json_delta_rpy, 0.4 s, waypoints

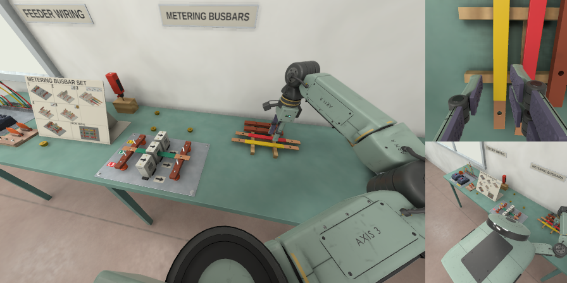R 732 -152 95, -1 1 -100, 100 1 -1, 32. Base. Head 12 45. Camera 235 17 500, 69 15 -71, 21 -98 0

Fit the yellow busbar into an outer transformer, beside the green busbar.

{"arm": {"position": {"x": 6.1, "y": -15.1, "z": -32.6}, "rotation": {"roll": -0.4, "pitch": -0.3, "yaw": 0.0}}}
